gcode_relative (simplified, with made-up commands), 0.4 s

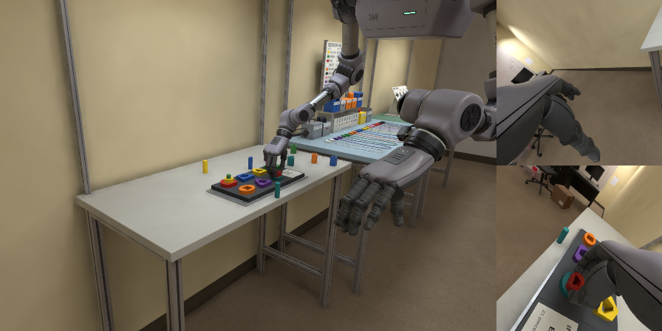R 205 -349 905, -2 1 -100, 94 34 -1, 33, tips 15 23 124, 23 71 125, 5 70 125, -12 43 56, -28 40 51. L 493 357 1074, 12 3 -99, -98 18 -11, 96, tips 15 12 123, 26 -105 124, 5 -106 125, -16 -106 122, -40 -102 103. Base. Camera 942 713 1340, -47 -83 -31, -87 49 2

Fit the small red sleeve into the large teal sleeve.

T1 G91 G1 X0.0 Y0.0 Z0.0 A0.0 B0.0 C0.0 S45.3
T1 M100 (thumb) -0.2 -8.3 0.1
T1 M100 (index) 1.2 8.2 0.3
T1 M100 (middle) 0.0 8.2 0.3
T1 M100 (ring) -0.1 -2.1 4.0
T1 M100 (little) -0.2 -1.1 3.0
